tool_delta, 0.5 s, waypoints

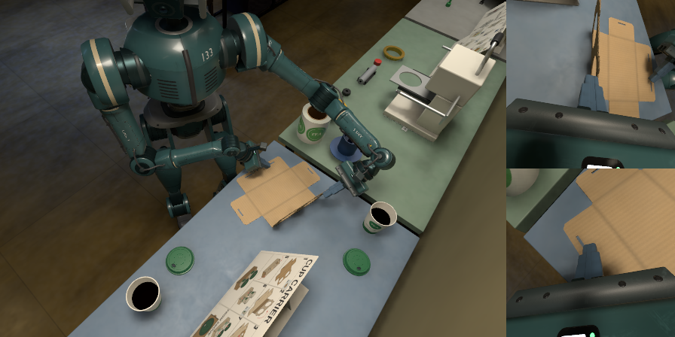R 115 971 657, 67 73 13, 19 1 -98, 0. L 308 875 485, -67 71 -22, -44 -15 88, 0. Base. Camera 1769, 5 83 55, 100 -6 0

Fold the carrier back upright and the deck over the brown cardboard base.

R497502503499499500500 L498545556501498500501
